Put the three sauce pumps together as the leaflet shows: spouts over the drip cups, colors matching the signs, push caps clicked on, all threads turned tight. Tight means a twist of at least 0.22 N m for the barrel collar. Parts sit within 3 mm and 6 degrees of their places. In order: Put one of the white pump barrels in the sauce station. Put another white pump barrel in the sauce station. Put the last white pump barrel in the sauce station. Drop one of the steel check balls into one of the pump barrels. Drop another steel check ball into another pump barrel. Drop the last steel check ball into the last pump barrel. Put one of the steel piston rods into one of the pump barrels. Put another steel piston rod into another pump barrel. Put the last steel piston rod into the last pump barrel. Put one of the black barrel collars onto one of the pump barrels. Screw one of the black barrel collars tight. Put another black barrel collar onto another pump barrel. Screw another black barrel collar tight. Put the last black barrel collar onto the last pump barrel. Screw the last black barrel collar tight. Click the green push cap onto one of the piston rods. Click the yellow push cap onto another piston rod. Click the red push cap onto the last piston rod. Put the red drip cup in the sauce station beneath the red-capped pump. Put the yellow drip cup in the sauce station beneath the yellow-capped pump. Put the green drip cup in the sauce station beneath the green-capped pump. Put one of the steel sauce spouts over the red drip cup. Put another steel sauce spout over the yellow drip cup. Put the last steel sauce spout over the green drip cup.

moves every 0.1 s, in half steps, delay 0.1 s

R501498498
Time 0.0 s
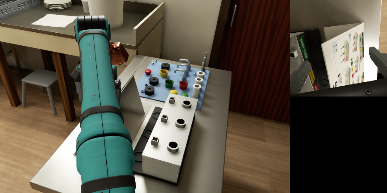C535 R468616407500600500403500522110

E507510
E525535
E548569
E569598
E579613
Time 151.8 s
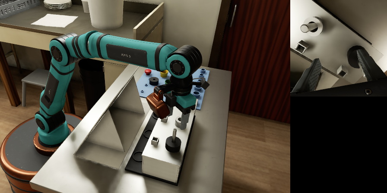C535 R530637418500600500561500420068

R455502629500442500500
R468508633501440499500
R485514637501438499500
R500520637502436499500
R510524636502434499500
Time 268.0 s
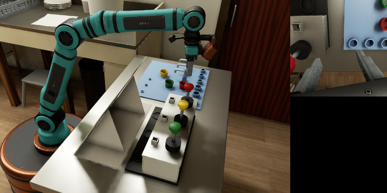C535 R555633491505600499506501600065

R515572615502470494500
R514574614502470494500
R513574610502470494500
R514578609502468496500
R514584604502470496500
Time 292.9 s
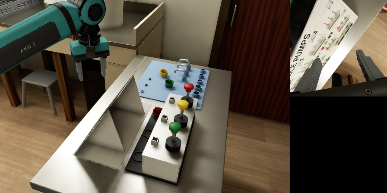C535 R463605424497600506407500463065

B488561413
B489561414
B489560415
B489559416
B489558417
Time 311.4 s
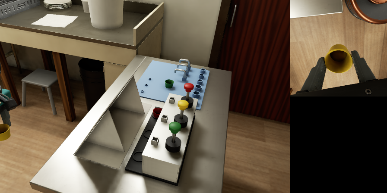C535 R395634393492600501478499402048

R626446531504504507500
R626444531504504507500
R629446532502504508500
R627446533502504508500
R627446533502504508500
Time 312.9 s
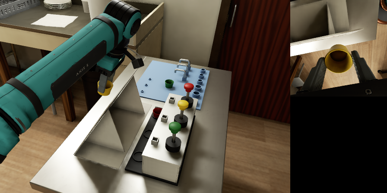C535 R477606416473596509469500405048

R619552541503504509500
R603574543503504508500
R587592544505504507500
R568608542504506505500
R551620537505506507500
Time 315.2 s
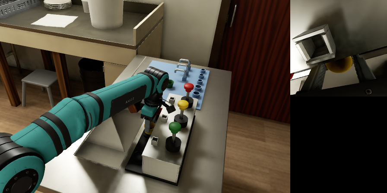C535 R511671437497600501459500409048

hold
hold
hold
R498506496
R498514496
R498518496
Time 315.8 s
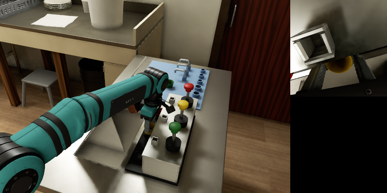C535 R511672437497600501459500409048

R499518498
R499516498
R499514498
hold
hold
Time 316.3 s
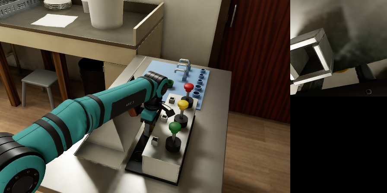C535 R511676437497600501459500409048

hold
R497498499500500500517
hold
hold
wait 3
R497494499
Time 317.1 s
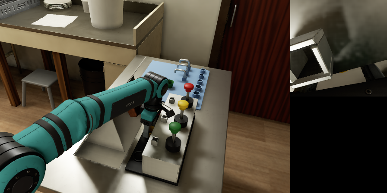C535 R511676437497600501459500409065

R497484499
R497472499
R494464496502502505500
R489462494508506514500
R479458488513508525500
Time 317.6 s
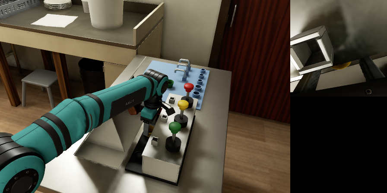C535 R511672437495600502458500409065

R474450481518506534500
R470434475519498540500
R472416469518492540500
R476392469514488533500
R483372473510488522500
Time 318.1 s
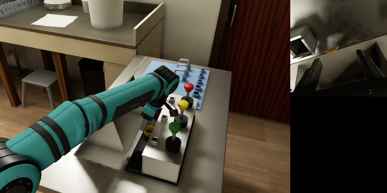C535 R506659433471595514458500409065

R483360481504490509500
R479358487500494500500
R465360495496500495500
R452366500497506493500
R431376506496512491500
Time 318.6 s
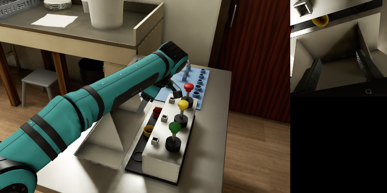C535 R501631430466593514462500407065

R413388510496516491500
R393408514495520489500
R381430518495522489500
R370452521495524489500
R364466522495524491500
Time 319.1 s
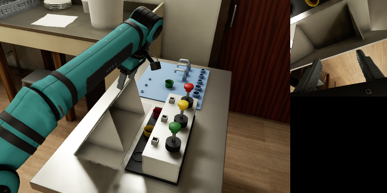C535 R481611433475596515450500413065

R363478524495526491500
R360484524495526492500
R361488524493526493500
R360490524494526492500
R360492522494526492500
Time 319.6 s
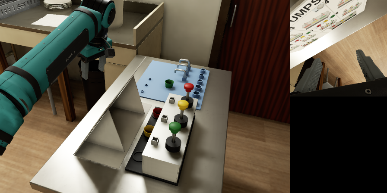C535 R452607438484598513435500424065

R360492523493526493500
R360492522492526494500
R362492523490526493500
R363492523491526495500
R369492522492526494500
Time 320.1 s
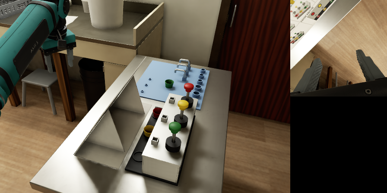C535 R423605443493599509421500438065

R394494515494520495500
R423494510495514497500
R457496503497508501500
hold
hold
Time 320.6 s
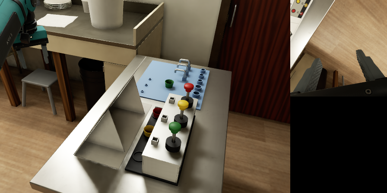C535 R404605447497600506414501448065

hold
hold
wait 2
R505498496
hold
hold
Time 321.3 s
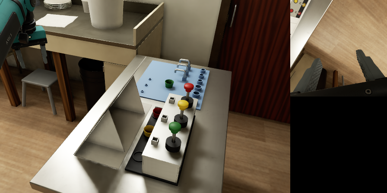C535 R404605447496600506414500449065

hold
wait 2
B499503496
B499507490
R499496497 B498512484
B497516479
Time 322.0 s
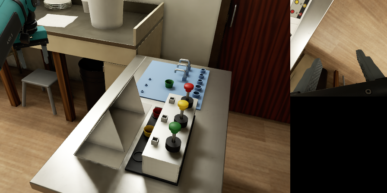C535 R406605447496600506413500450065

B496519473
B495523468
B495527463
B495531457
B494535452
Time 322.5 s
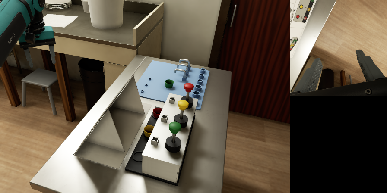C535 R413605448497600506408500461065

B493538448
B493541444
B493544439
B493547435
B492550431
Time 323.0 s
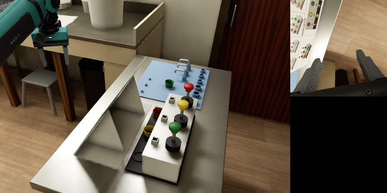C535 R427605448499600507402500481065

B492553428
B492555425
B492556423
B491558420
B491560418
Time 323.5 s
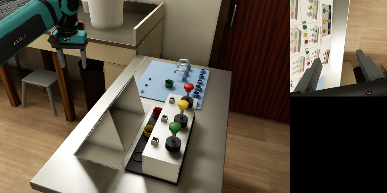C535 R444605443500600507400500509065

B491561416
B492562415
B492563414
B491563413
B491563413
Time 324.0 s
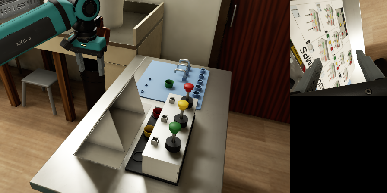C535 R461605432503600506408500540065

B491563414
B491563414
B491562415
B492561416
B492560418
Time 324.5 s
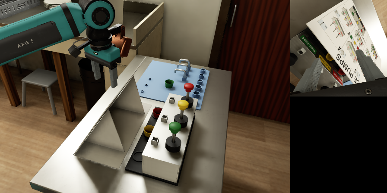C535 R474605416505600505426500567065

B492559420
B491557422
B492555425
B492552428
B492550432
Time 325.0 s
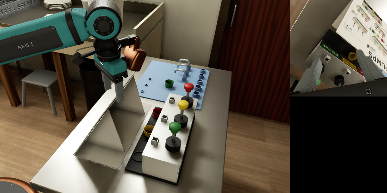C535 R481605399506600504448500586065

B492547435
B493544439
B494541443
B494538448
B494535452
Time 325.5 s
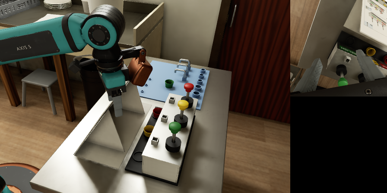C535 R483605384507600502469500595065

B494531457
B495527462
B496523468
B496520473
B497516478
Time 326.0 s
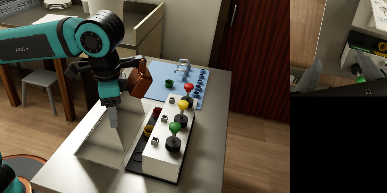C535 R482605375507600501483500599065

B498512484
B498507490
B499503495
hold
hold
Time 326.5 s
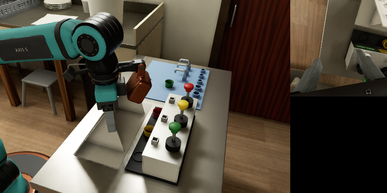C535 R481605372507600501488500599065

hold
hold
R502502516500502500500
R510508535500504500500
R520518567500506500500
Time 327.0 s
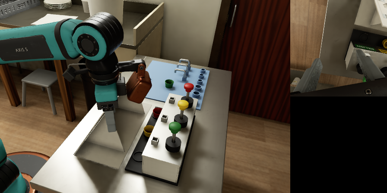C535 R482605374507600501489500599065

R530528594500508498500
R536534614500512498500
R541536624500512498500
R543538627500514500500
R543538626500514498500
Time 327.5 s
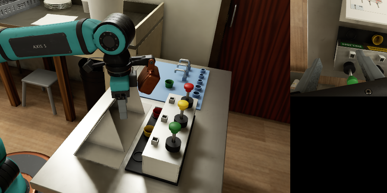C535 R490612397507600500497501600065

R542538628502514498500
R540536629502512498500
R541536628502512498500
R541538627502512498500
R541538626502514498500
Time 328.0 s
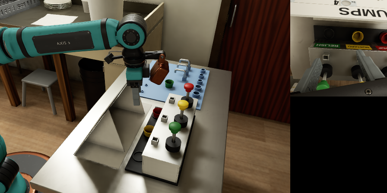C535 R500621424508600499506501600065

R540538628502514500500
R543538627500514500500
R542536628500512498500
R542536628500512498500
R541536628502512498500
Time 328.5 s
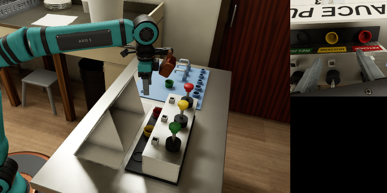C535 R510630454508600498517501599065

R541538627502514498500
R541538627502514500500
R542538626502514500500
R543538628502512500500
R543540625501512498500
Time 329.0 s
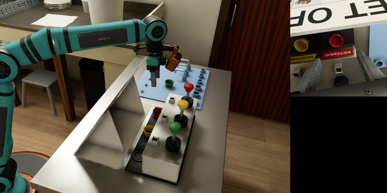C535 R519638478508600497526501597065

R544540625499512498500
R543542623499514498500
R544544624502512499500
R545546624502512499500
R547548621501512497500
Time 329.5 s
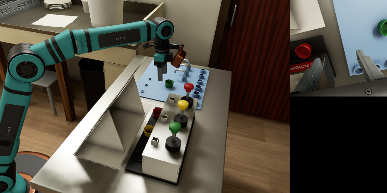C535 R529648504509600496535500594065

R546552619499512498500
R545556615499512498500
R543564610500510500500
R538570599502510499500
R527566574
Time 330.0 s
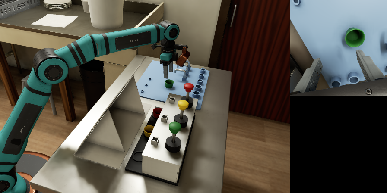C535 R539661528509599495542501591065

R515552546501504497500
R505530520
hold
hold
hold
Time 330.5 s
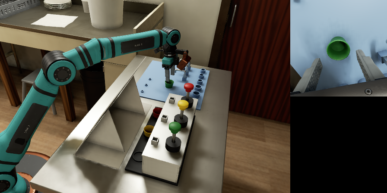C535 R541668534510599495544500590065

hold
R496514502
R496532502
R496546502
R498544501
R496528500
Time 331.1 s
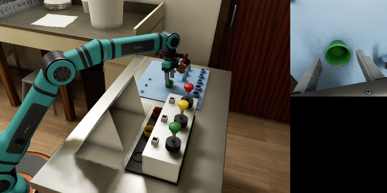C535 R541676535510599495544500590065

R497512499
hold
R497498499500500500479
hold
hold
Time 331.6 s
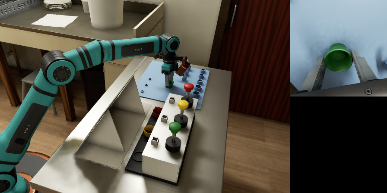C535 R541677535510599495544500590048

hold
hold
R498496501500500500494
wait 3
R495480498
R494458492
R486426476500496500500
